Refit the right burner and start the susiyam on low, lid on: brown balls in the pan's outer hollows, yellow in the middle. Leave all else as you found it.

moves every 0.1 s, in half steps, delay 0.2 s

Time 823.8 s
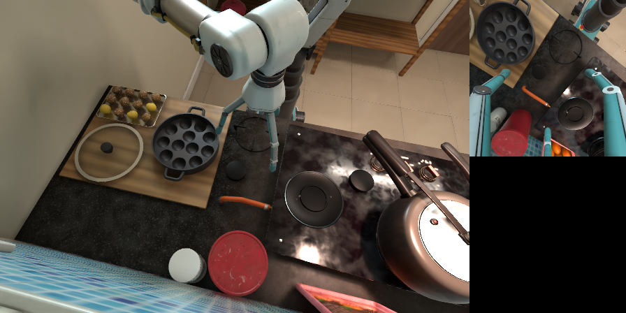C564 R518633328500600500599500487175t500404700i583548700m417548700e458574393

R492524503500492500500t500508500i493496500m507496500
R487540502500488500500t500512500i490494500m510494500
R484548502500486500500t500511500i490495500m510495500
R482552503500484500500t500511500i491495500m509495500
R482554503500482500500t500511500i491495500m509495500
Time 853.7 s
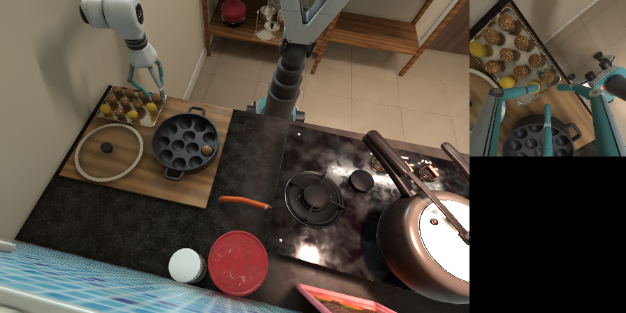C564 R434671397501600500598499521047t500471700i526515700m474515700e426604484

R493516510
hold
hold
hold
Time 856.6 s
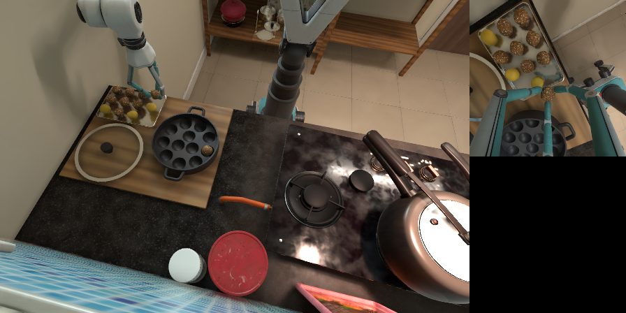C564 R436668391500600500593500536029t500479699i518510700m482511699e425603482

R580496384499462498500
R580498384497462500500e505482369
R580496384497462500500
R580496384498462501500
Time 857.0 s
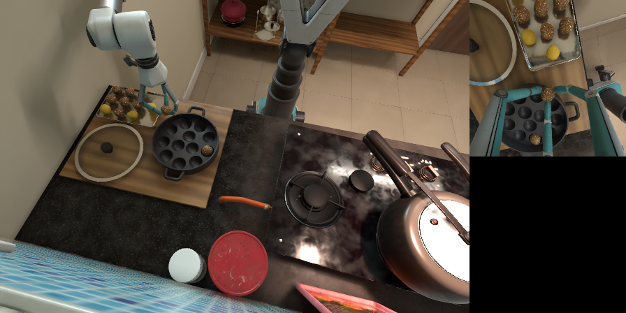C564 R448668373500600500584500555029t500480699i518511700m482511699e423600461

R580496384498462501500
R580498384498462501500
R576502389497462500500
R568512400497466500500
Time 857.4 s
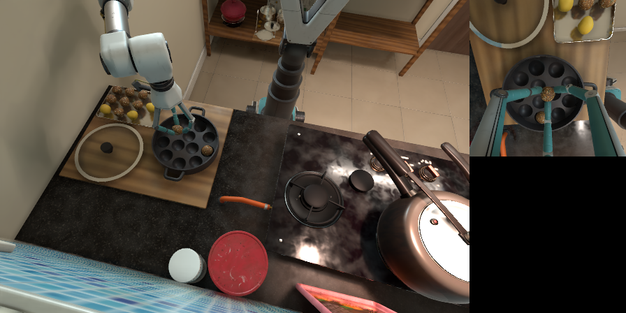C564 R462668351500600500568500573029t500480699i518510700m482511699e427597433

R556528421497472500500
R539548445498482501500e527508444
R524556471500490500500e515514470
R511550487
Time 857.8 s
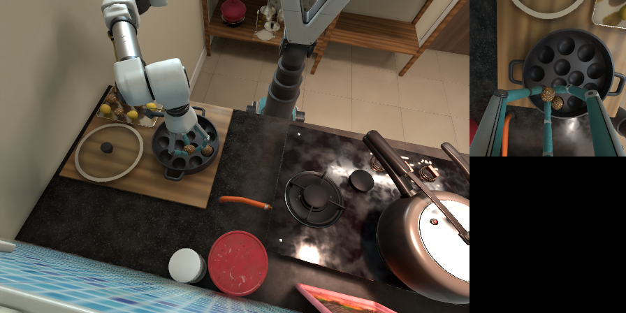C564 R471672336500600500555500584028t500480699i518510700m482511699e434597418

R504536499t500502499i497498499m503499499
R503522500t500499500i500500501m500500501
Ri501501500m499500500
Rt500498500i501501500m499501500
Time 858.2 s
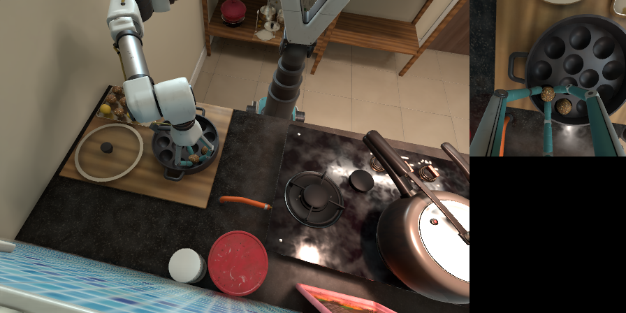C564 R472679335500600500553500585029t500480699i518510700m482511699e435599415

Rt500498500i502501499m498501499
Rt500497500i503501500m497502500
Rt500497500i503501500m498501500
Ri502501500
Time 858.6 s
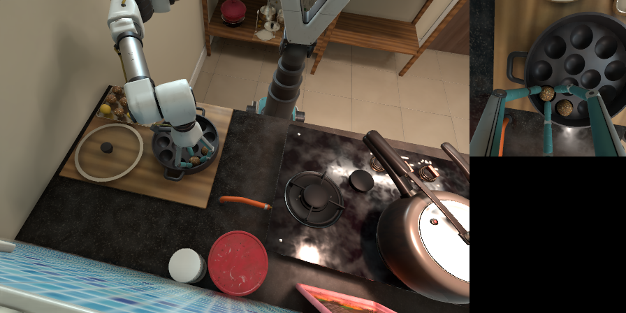C564 R472680334501600500553500585035t500477699i521512700m479512699e435599415

R502494503
R502480503m499500500
R497462507t500497500i502501500m497502500
R486446522498504501500t500496500i503502500m496502500
R470442544498508501500
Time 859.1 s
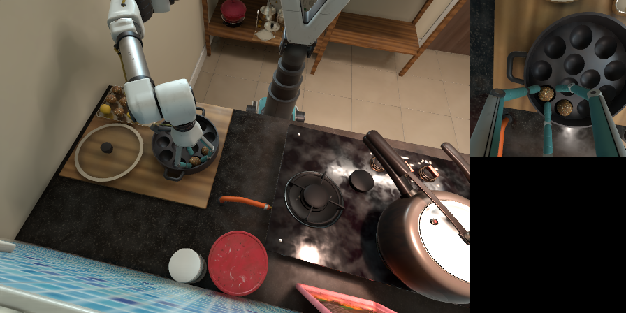C564 R472679335501600500553500585039t500475699i523513700m478513699e435599415

R446456573500514500500
R424474596500520500500
R412490611500522500500
R407496618500524500500
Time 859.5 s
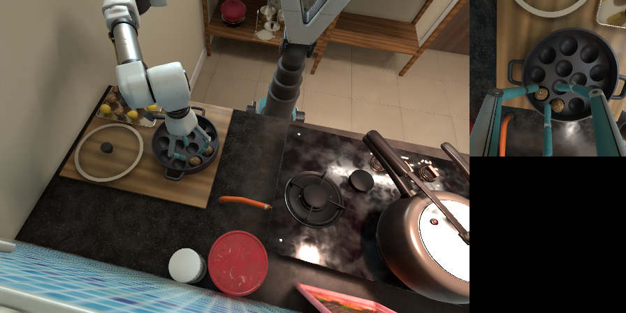C564 R467671342500600499557501582046t500471699i525515700m474515699e430597427

R408498619503524500500
R408498619503524500500
R408498619503524500500
R408498619501524502500
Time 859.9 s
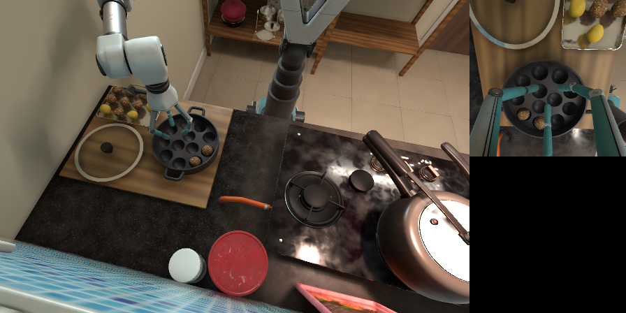C564 R453670358500600499566501575046t500471699i526515700m474515699e425599443

R407498621501524502500
R407498618501522502500
R409496617500522500500e514518623
R412496614500522500500e518522615
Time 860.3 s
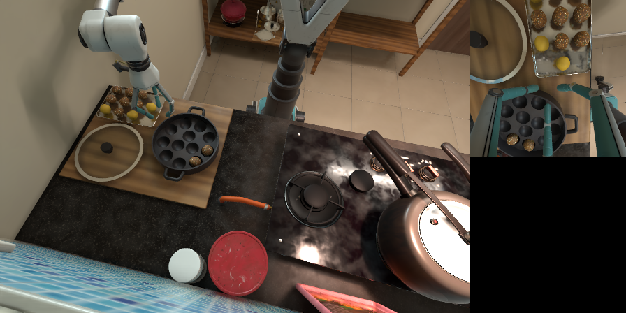C564 R436671380500600499577501564046t500471699i526515700m474515699e424601471

R421498603500522500500
R434502586501518502500
R454512560501512502500
R474518536
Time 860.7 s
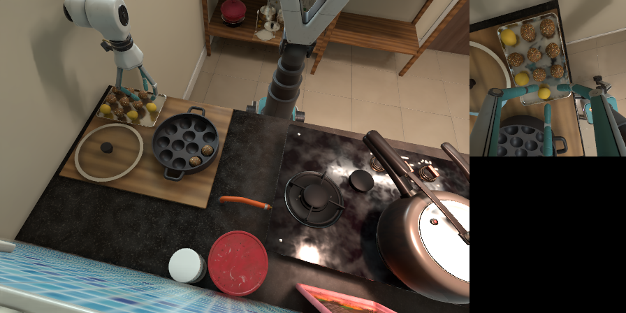C564 R422670397500600499584500554046t500471699i526515700m474515699e427605488

R490516517
hold
hold
R503498500
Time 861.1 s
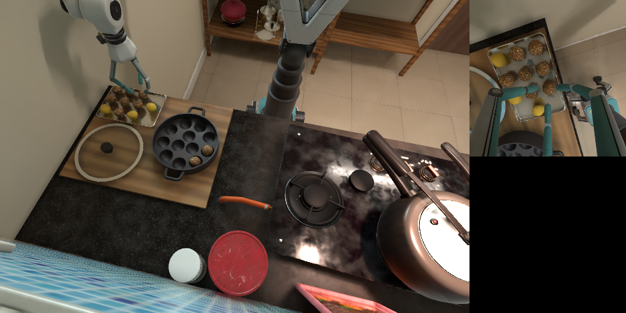C564 R417673403500600499586501551046t500471699i526515700m474515699e428605492

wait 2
R506506501
R507514500
R507528500502500499500
R507534500
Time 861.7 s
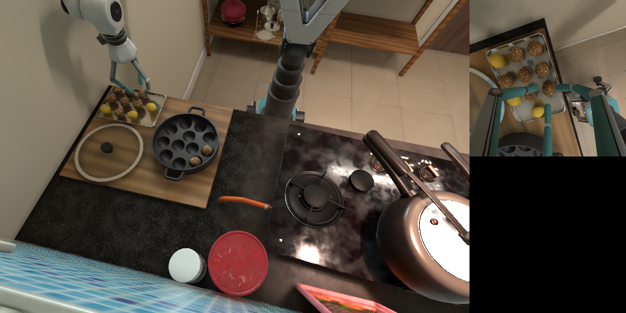C564 R417674403499600500586501551046t500471699i526515700m474515699e428605492

R506534501
R504528502t500502500i497498500m502499500
R502516503t500504500i495497500m504498500
R501508502t500504500m504498500
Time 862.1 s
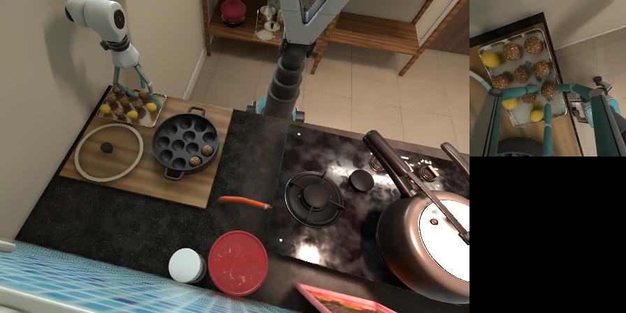C564 R418680403500600501586500551046t500471699i525515700m474515699e428604492

Rt500504500i495497500m504498500
Rt500504500i495497500m504498500
Rt500504500i495497500m504498500
Rt500499500i500500499m504498500
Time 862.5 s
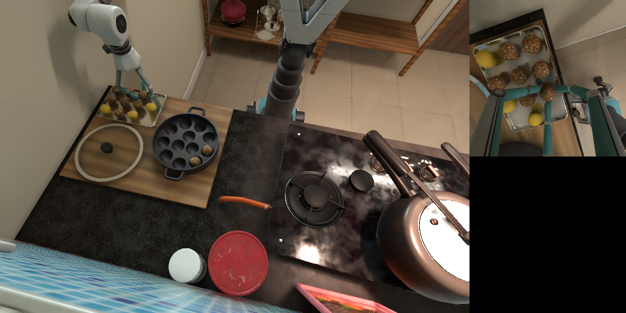C564 R418682403500600500586500551035t500476699i520511700m479512699e428604492

Ri501500499m504497500
Rt500504499i495496498m503498499
Rt500507499i491495498m505497498
Rt500506499i492496498m504498498
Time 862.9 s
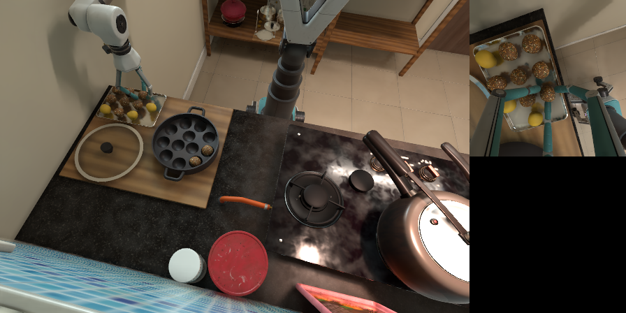C564 R418682403500600500586500551033t500475700i520511699m482510700e428604492

R504488502m505497498
R503474500t500504499
R506450498e499504498
R511426495e498506494
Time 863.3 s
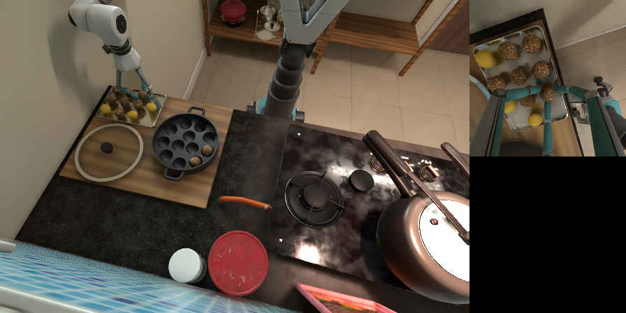C564 R418681403500600501586500551030t500477699i518511699m483510699e428604492

R529422482500504500500
R556436465500506500500
R581460445500508500500
R601480431500510500500
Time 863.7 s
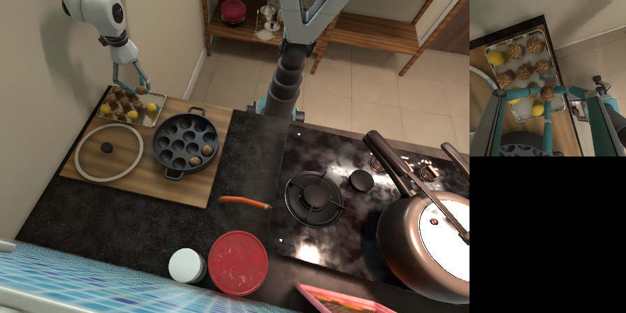C564 R419672402500600500586500550029t500477699i517511699m483509699e428605491

R610490424500510500500
R617496419499512498500
R620496420499512498500i495496499m505499499
R620498420499512498500
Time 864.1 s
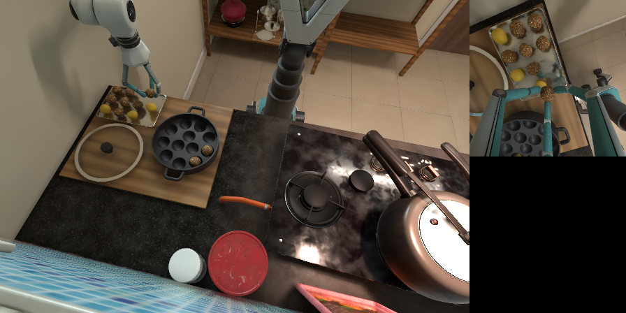C564 R433668392500600500589500546029t500477699i517510699m483509699e425603480

R618496421500510500500
R617498419500510500500e500482382
R617496419500510500500
R617496419499512498500i494497498m505497499
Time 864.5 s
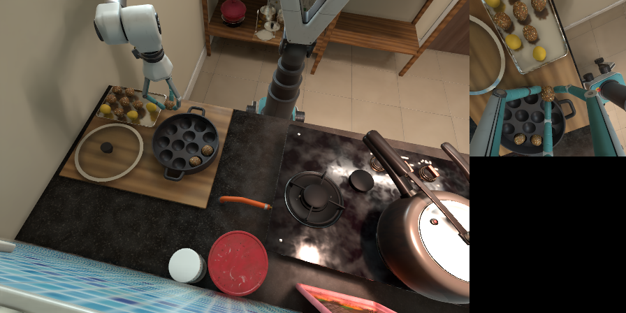C564 R454668377500600500592500539029t500478699i518510700m483510699e423600457

R613502424499512498500
R605512430497510500500
R585528444498508501500
R559546463
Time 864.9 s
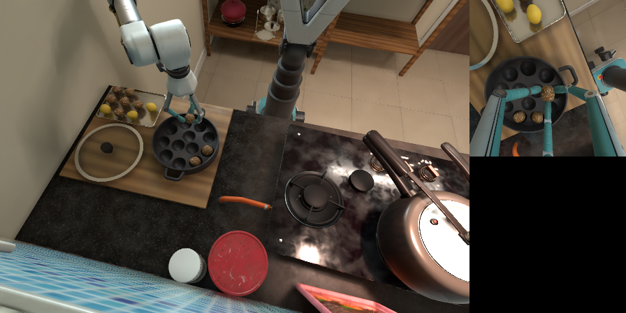C564 R470668365500600500594500534029t500478699i517510699m483510699e425598442

R535556480500504500500
R517552493499502498500
R506538498t500502499i497499499m502499499
R503520500t500499500i500500501m500500501
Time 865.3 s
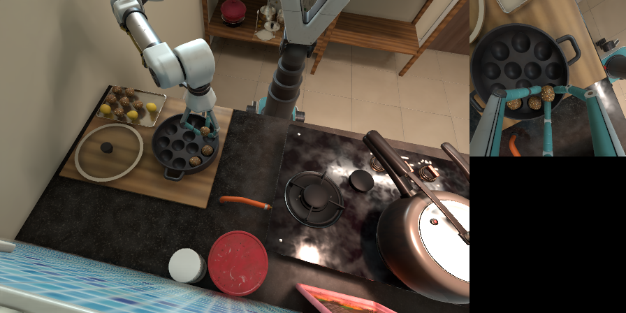C564 R481674357499600500595500531029t500478699i517510699m483510699e429598429

R501508502i501500500m499500500
Rt500498500i501500500m499501500
Rt500498500i502501499m498501499
Rt500497500i503501500m498501500
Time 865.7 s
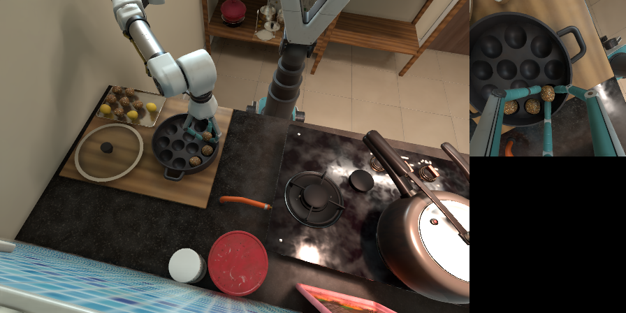C564 R482679357500600500595500530031t500477699i518511700m482510700e429600428

Rt500499500i502501500m498501500
Ri502501500m498501500
Rm498501500
R504494502
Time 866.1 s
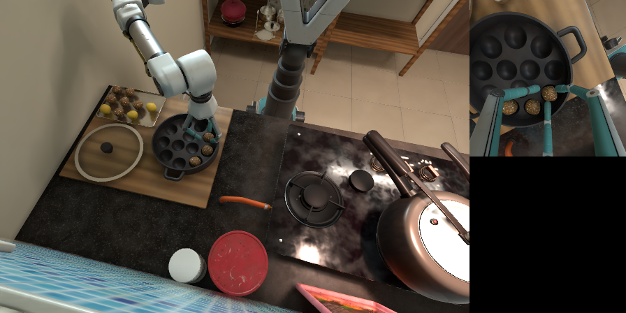C564 R482680357500600500595500530036t500474699i521512700m480512700e429600428

R502480503
R498462504t500497500i503501500m497502500
R478448513i503502500m496502500
R453446526t500497500
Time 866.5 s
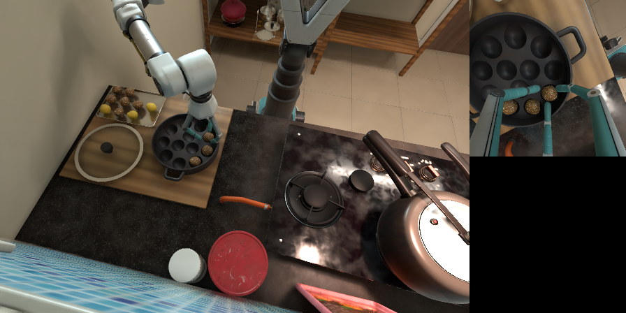C564 R482679357500600500595500530038t500474699i522513700m478513700e429600428

R419460545500498500500i501501500
R393476557
R377490565
R369496568501498502500
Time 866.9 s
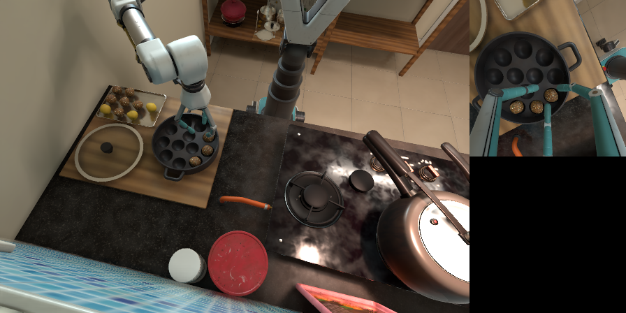C564 R475671360500600499595500530046t500471699i525515700m474515700e427599435

R369498571
R369496571501496502500
R369498571
R368498570
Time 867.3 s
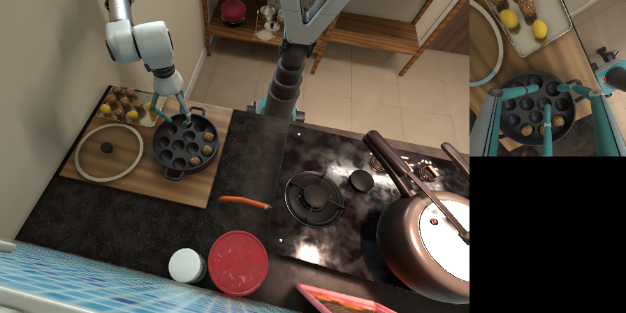C564 R452670372500600500595500532046t500470699i525515700m474515700e423601459

R369498568500498503500
R374496568
R386498561501498502500
R407500552501498502500
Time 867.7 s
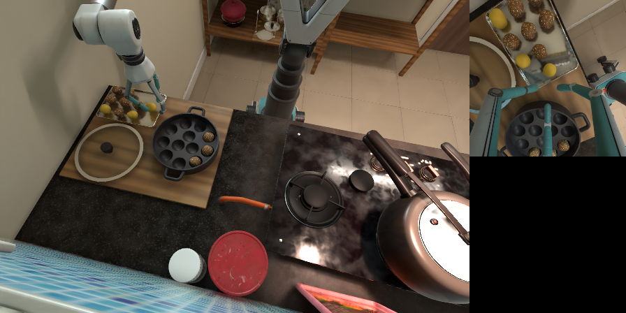C564 R433671382501600500594500533046t500470699i525515700m474515700e423601471

R437510535
R465518520
R485516510
Re501516504
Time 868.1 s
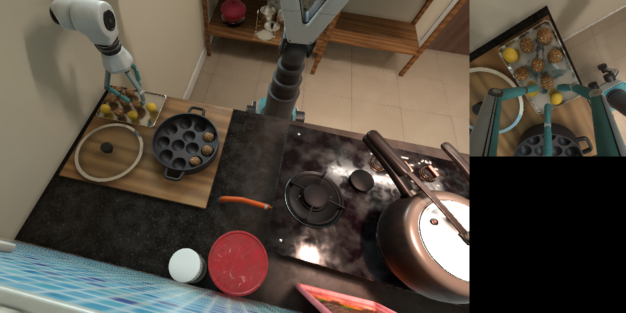C564 R416671391500600500594500534046t500470699i525515700m474515700e425602480

hold
hold
hold
hold
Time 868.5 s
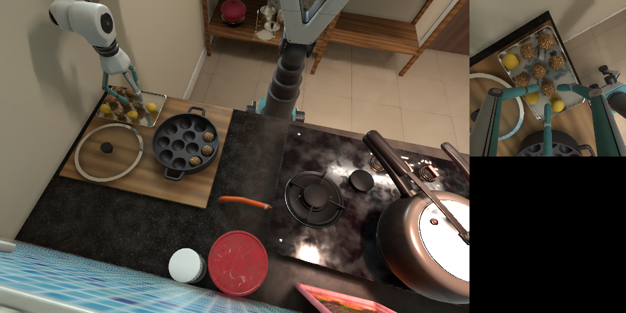C564 R414673392500600500594500534046t500470699i525515700m474515700e425602481

R503506500
R504516499
R506530501
R506536501
R506534501
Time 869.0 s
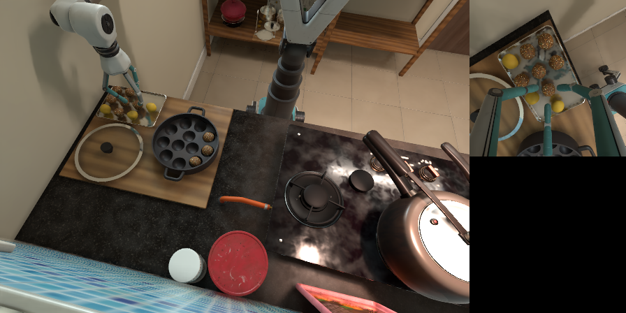C564 R414675392500600500594500534046t500470699i525515700m474515700e425602480

R504526499t500502500i497498500m503499500
R503516500t500504500i496497500m505498500
R503508500t500504500i495497500m505498500
Rt500504500i495497500m504497500
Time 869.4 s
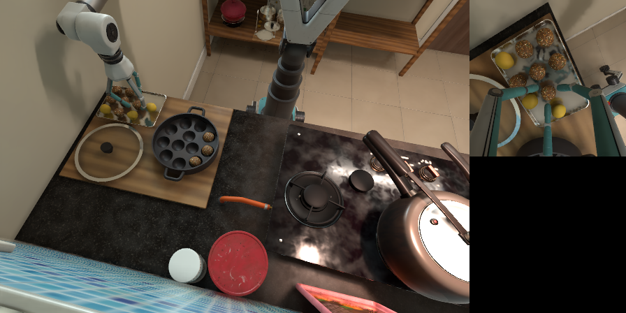C564 R415681391500600500594500534043t500472699i524514700m476514700e425602480

Rt500504500i495497500m504497500
Rt500504500i495497500m504497500
Rt500501500i498499499m502499499
Rt500505498i493496497m507496497
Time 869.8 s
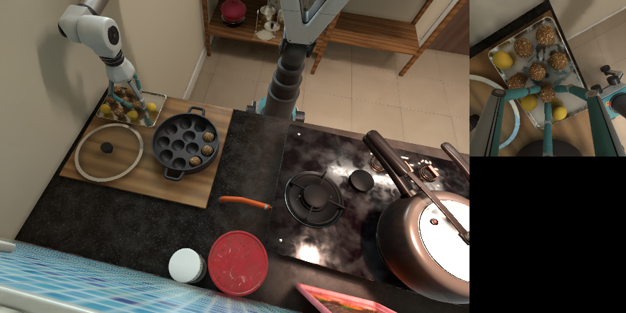C564 R415682391500600500594500534032t500477700i518511700m481511700e425602480

hold
hold
hold
hold
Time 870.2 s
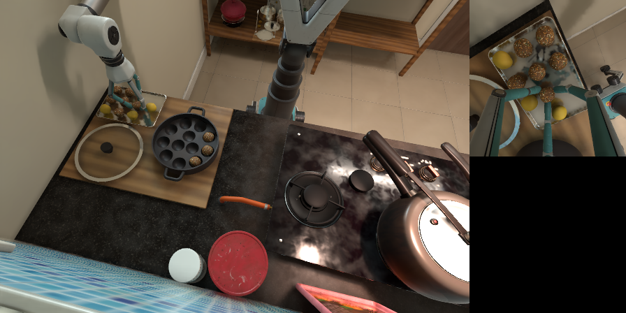C564 R415682391500600500594500534030t500477699i518510699m482511699e425602480

R503494500
R503480500
R503460500
R508434494
R517418483499500498500
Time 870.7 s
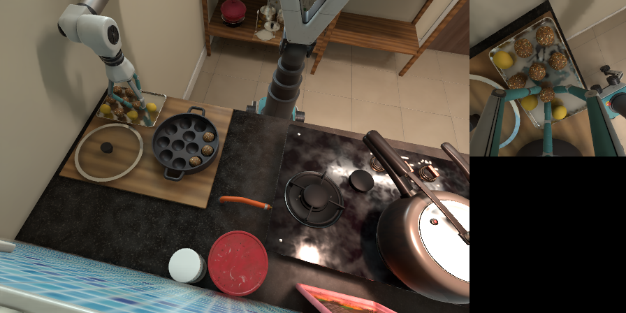C564 R415680391500600500594500534030t500478699i517510699m482510699e425602480

R539426455
R559448428
R579474404500502500500
R588488393
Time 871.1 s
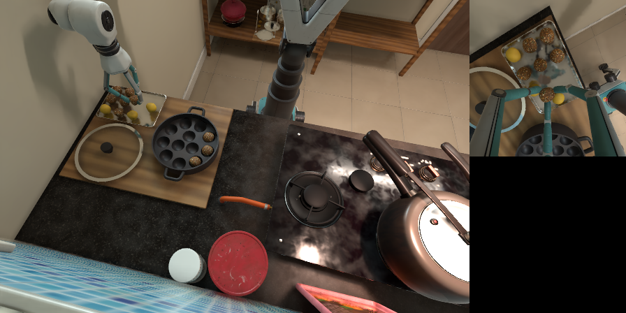C564 R419669385500600500594500534029t500478698i517510699m482510699e424601475

R594496387
R595496385500502500500
R594496384e511494374
R594496384499502498500
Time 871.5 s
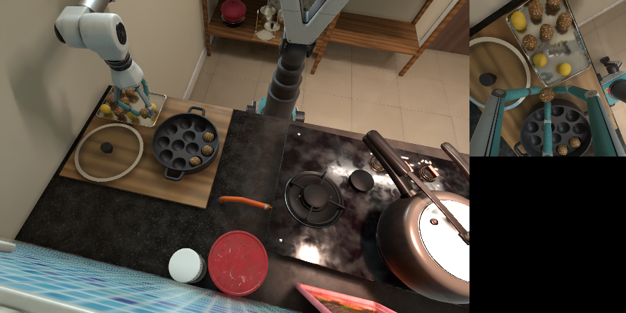C564 R431668370500600500594500533029t500478698i517510699m482510699e423601461

R594496384497504500500
R594498387
R590504392
R582514402
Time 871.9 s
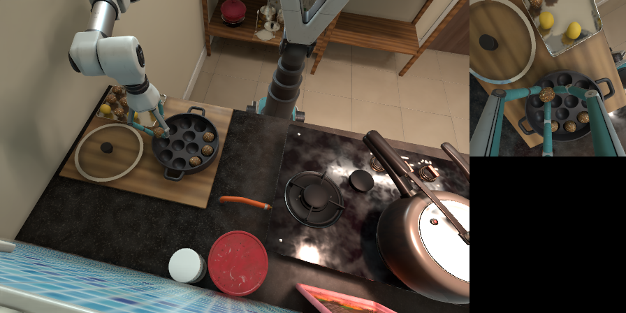C564 R448668348501600500595500532029t500478698i517510699m482510699e427600435

R563534426500502500500
R544552451i494495498m505498499
R523558477
R510548490t500503500i495497499m504499500
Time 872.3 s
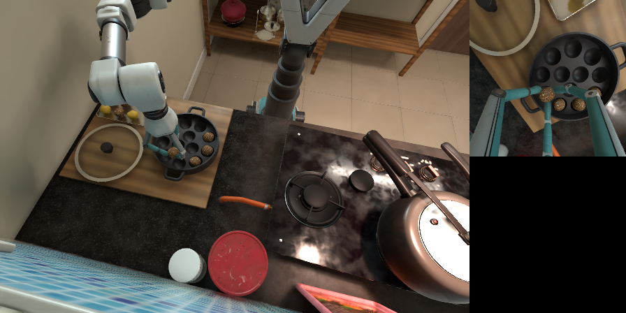C564 R458671335500600500595500531029t500478698i517510699m482510699e431601422

R504532499t500501500i498499500m501500500
Rt500499500i500501500m499500500
Ri501501500
R501500502t500498500i502501500m498501500
